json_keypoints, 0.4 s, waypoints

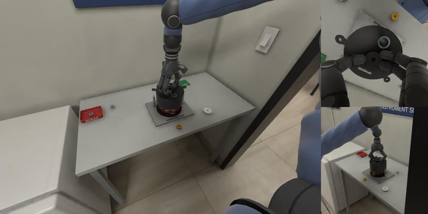R 695 -211 151, -1 -1 -100, -60 80 0, 34, tips 0 -33 158, 15 23 160, -15 24 160. Base. Head -13 43. Camera 137 -25 569, 71 -17 -68, -23 -97 0
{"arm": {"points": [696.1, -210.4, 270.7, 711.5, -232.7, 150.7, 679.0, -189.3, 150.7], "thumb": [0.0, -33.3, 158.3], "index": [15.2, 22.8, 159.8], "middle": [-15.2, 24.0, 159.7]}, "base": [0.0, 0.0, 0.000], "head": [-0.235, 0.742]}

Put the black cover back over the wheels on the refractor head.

{"arm": {"points": [694.4, -210.2, 238.9, 705.8, -226.2, 118.9, 682.2, -194.6, 118.9], "thumb": [0.0, -22.8, 153.8], "index": [15.2, 13.8, 155.9], "middle": [-15.2, 14.9, 155.7]}}
